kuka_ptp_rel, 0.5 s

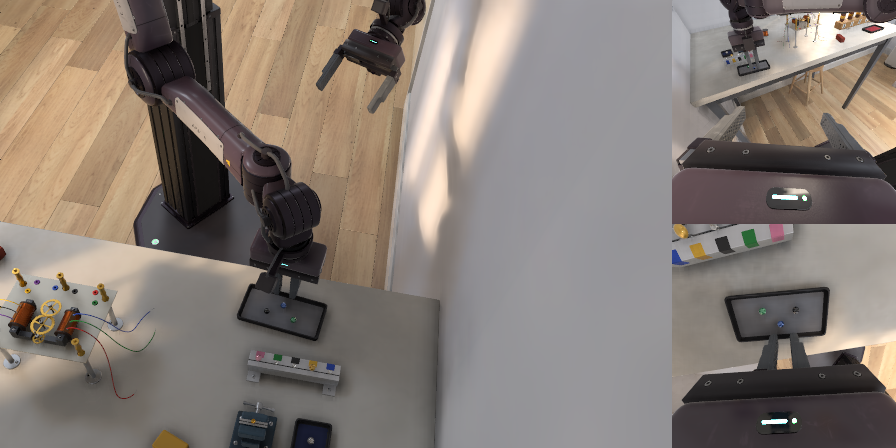R joints 15 2 5 78 11 -94 -135, 528 -285 33, 0 0 -100, -88 -48 0, 17. L joints 25 66 -66 120 -24 10 -151, 353 42 159, 14 -87 -47, -99 -9 -13, 110. Torso joints 824. Camera 879 -677 888, -35 51 -78, 73 67 11

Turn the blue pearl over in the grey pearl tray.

R: PTP_REL {A1 2.05, A2 0.50, A3 1.38, A4 -2.81, A5 -0.81, A6 0.64, A7 -0.69}
R: GRIP(0.0)
